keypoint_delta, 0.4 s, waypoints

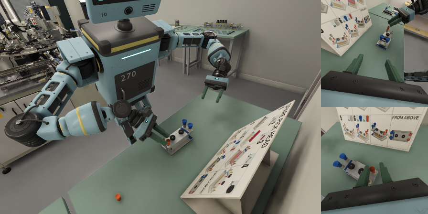R -22 468 406, 74 64 -20, -27 0 -96, 29. L 219 450 643, -46 50 -73, -85 0 53, 64. Base. Camera 1424, -5 60 80, 100 9 0

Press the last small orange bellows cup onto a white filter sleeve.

R396508422494504467477504473 L500500500
